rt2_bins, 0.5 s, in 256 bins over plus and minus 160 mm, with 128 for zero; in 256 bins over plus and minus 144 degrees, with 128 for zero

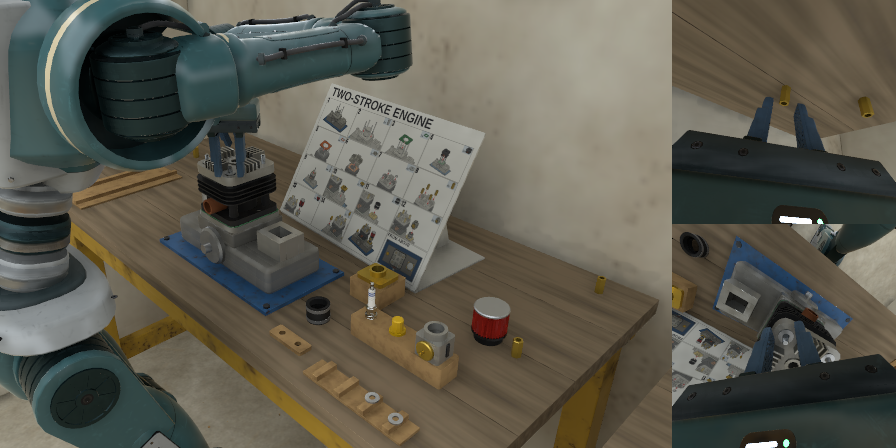R 308 29 207, 0 0 -100, -71 70 0, 28. L 614 471 58, 42 21 -88, -46 89 -1, 29. Base. Camera -235 -821 619, 61 65 -46, 73 -68 0

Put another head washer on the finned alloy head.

0 128 123 140 128 128 127 202 128 128 128 128 128 128 189 128 128 128
